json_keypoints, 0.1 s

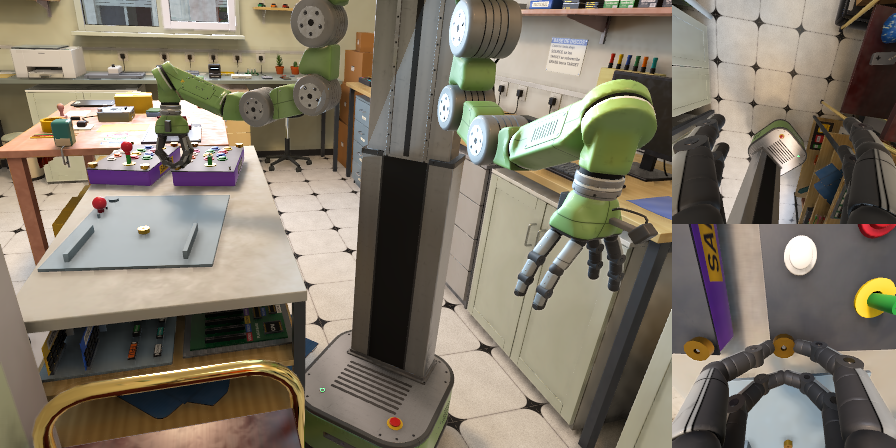R 191 -642 72, 11 8 -99, -57 82 1, 18, tips 18 -16 145, 18 17 146, -18 4 141, -18 -4 140. L 417 461 139, 0 0 -100, 79 -62 0, 126, tips 18 74 147, 18 -74 147, -18 -74 147, -18 74 147. Base. Camera 1109 442 494, -80 -45 -41, -50 86 3
{"right": {"points": [177.3, -651.8, 191.2, 201.4, -657.2, 72.3, 180.1, -626.2, 72.5], "thumb": [18.4, -16.4, 145.0], "index": [18.4, 17.2, 145.7], "middle": [-18.4, 4.3, 140.6], "ring": [-18.4, -4.4, 140.4]}, "left": {"points": [417.1, 460.5, 258.9, 474.5, 415.6, 138.8, 359.4, 505.6, 139.0], "thumb": [18.4, 74.0, 146.6], "index": [18.4, -74.1, 146.5], "middle": [-18.4, -74.1, 146.5], "ring": [-18.4, 74.1, 146.5]}, "base": [0.0, 0.0, 0.000]}

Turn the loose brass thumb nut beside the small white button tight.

{"right": {"points": [177.1, -651.9, 193.3, 194.6, -660.3, 74.4, 190.8, -637.7, 74.4], "thumb": [18.4, 24.8, 115.9], "index": [18.4, -38.5, 96.6], "middle": [-18.4, -36.5, 104.6], "ring": [-18.4, 36.2, 104.5]}, "left": {"points": [416.8, 461.3, 258.7, 474.2, 416.1, 138.8, 359.1, 506.1, 138.7]}, "base": [0.0, -0.1, 0.000]}
